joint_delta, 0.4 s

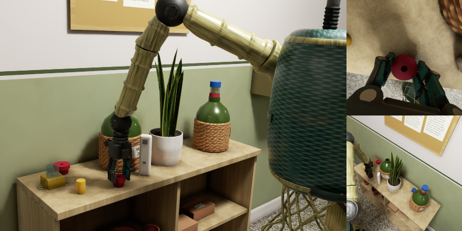R joints 118 -8 -9 101 37 -20 20, 730 -240 45, 2 0 -100, -79 -61 -1, 53. Torso joints 797. Camera 489 1202 667, 2 -97 -24, -100 -3 5

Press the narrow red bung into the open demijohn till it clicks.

R522497496511496487503490
